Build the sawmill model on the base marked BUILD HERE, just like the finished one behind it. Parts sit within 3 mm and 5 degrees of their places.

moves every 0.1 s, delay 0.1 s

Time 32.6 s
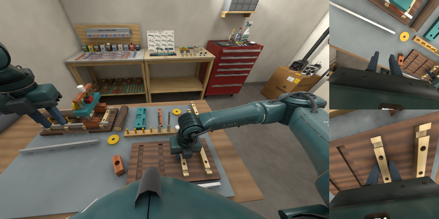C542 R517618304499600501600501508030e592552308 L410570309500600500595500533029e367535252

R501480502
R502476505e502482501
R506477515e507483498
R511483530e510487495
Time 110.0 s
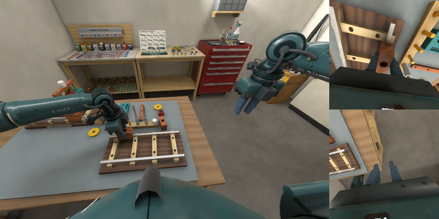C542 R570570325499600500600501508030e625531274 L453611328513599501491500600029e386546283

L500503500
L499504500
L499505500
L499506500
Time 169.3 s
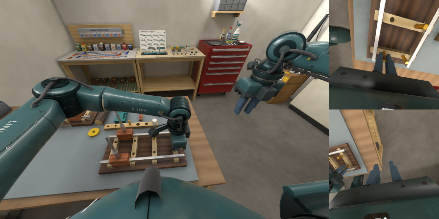C542 R570570325499600500600501508030e625531274 L510610310501600501492500600008e436542307

L501506500500500500510
hold
hold
hold
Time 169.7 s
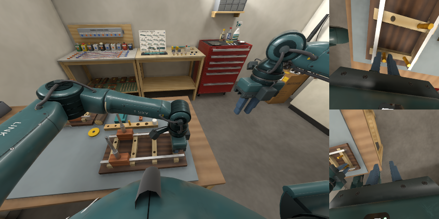C542 R570570325499600500600501508030e625531274 L511611310501600501492499600018e436543307

hold
hold
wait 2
L500491500
L499482500
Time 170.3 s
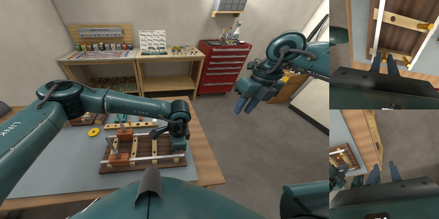C542 R570570325499600500600501508030e625531274 L511610310501600500492500600018e436542307

L499477501
L497475502
L487475509
L475475517499500501507
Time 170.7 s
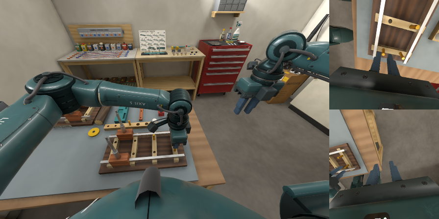C542 R570570325499600500600501508030e624531274 L508599312501600501492499600018e432536307

L463478524
L456482530500500500500
L453485532
L452485532
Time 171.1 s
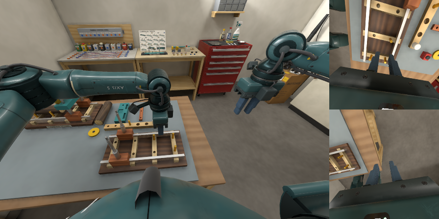C542 R570570325499600500600501508030e625531274 L490591324501600500492500600025e417533303

L453486531
L453487532
L452489532
L452494532e482496490
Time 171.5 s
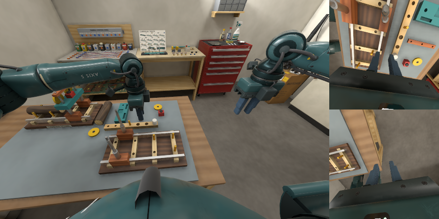C542 R570570325499600500600501508030e625531274 L469585338501600500492500600025e405531298

L455506530
L460519527
L473532518
L487538510
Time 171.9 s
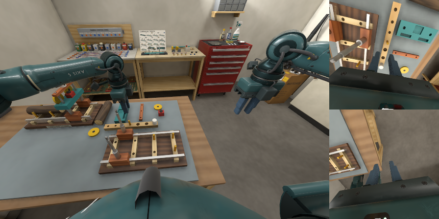C542 R570570325499600500600501508030e625531274 L452592349501600500492500600025e400534295

L496535503
L500529500
L501520500
L501512500
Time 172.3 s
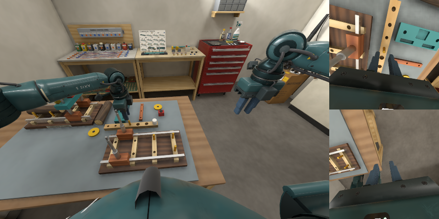C542 R570570325499600500600501508030e625531274 L451605350500600500492500600025e400541295

L500506500
hold
hold
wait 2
L500508500
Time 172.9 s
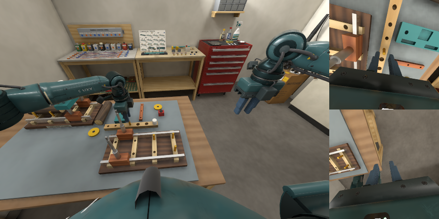C542 R570570325499600500600501508030e625531274 L451606350500600500492500600025e400541295

L500516500
L500519499
L500517500
L500514500
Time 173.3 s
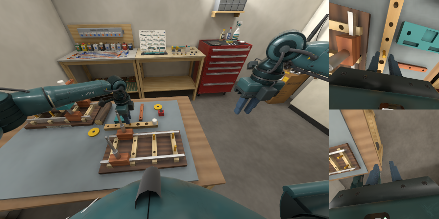C542 R570570325499600500600501508030e625531274 L451614350500600500492500600025e401545296

L500510500
hold
hold
L500500500501500500474
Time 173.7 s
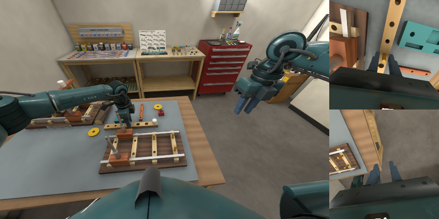C542 R570570325499600500600501508030e625531274 L451616350500600500492500600025e401546296

hold
hold
hold
hold
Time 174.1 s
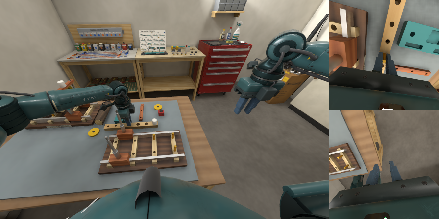C542 R570570325499600500600501508030e625531274 L451616350500600501492499600008e401546295

hold
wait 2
L500491500
L500482500
L500475500
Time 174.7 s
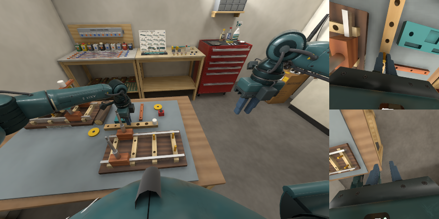C542 R570570325499600500600501508030e625531274 L451611350500600501492499600008e400544295

L500472499
L502464498
L505458494
L515457483e501476500
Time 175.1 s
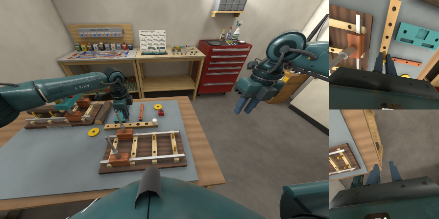C542 R570570325499600500600501508030e625531274 L452597349500600501492499600008e399537295

L525462471
L533475463
L537487459499500500500
L539496457
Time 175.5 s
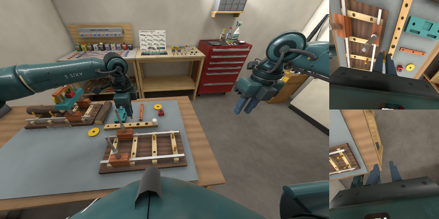C542 R570570325499600500600501508030e625531274 L465585334500600501492499600008e400530295

L539502456
L538509457
L535516460
L528525468
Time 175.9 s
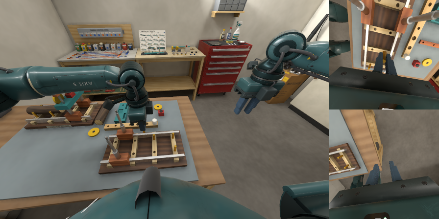C542 R570570325499600500600501508030e625531274 L482589315500600501492499600008e408531299

L520530478
L512529487
L506525494e505510503
L503519498
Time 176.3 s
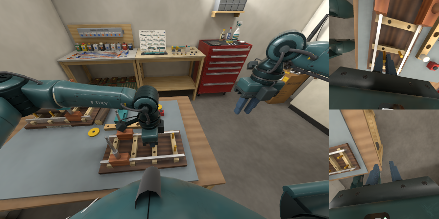C542 R570570325499600500600501508030e625531274 L488602308500600500492500600008e413537302

L500513500
L500507500
hold
hold
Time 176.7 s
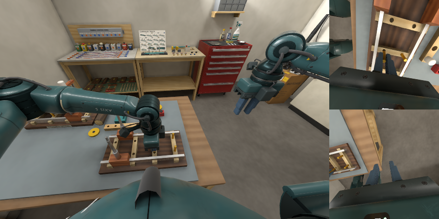C542 R570571325499600500600501508030e625531274 L488605308500600500492500600008e414539302

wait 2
L499503500
L499506500500499500500
L500506500
L500504500
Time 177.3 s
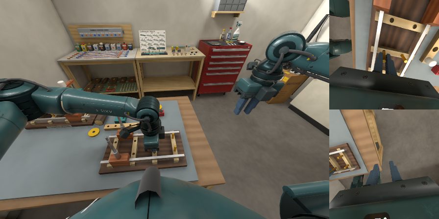C542 R570571325499600500600501508030e625531274 L488607308500600501491499600008e414540302

L500503499
L500503500
hold
hold
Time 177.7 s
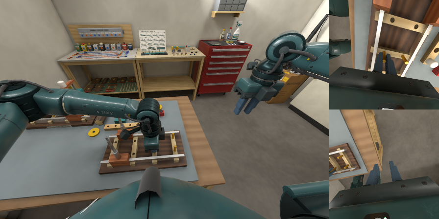C542 R570571325499600500600501508030e625531274 L488608308500600500491500600008e414541302

hold
L500504500
L500508500
L500508500
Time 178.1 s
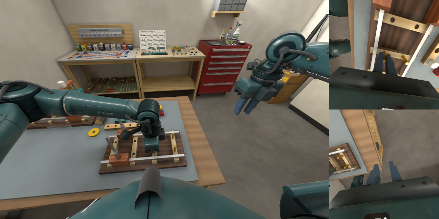C542 R570571325499600500600501508030e625531274 L488610308500600501491500600008e414542302

L500506500500500500510
hold
hold
hold
